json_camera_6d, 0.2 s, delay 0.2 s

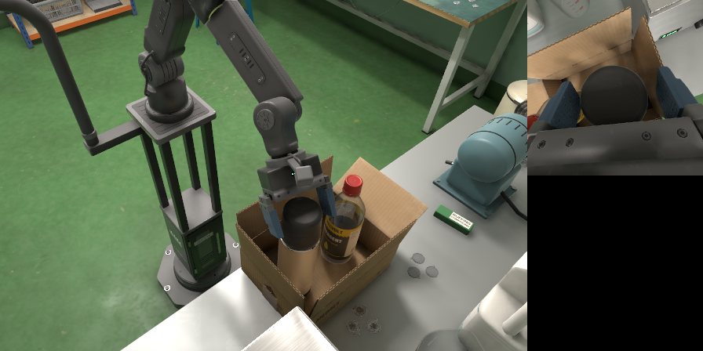R 67 75 704, 27 94 19, -90 32 -30, 94. Camera 1621, 0 -68 -74
{"arm": {"position": [0.067, 0.075, 0.704], "rotation": [0.341, 0.091, -0.936, -0.900, 0.320, -0.297], "gripper": 0.094}}

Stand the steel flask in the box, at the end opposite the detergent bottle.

{"arm": {"position": [0.054, 0.017, 0.682], "rotation": [0.343, 0.092, -0.935, -0.899, 0.321, -0.298], "gripper": 0.094}}
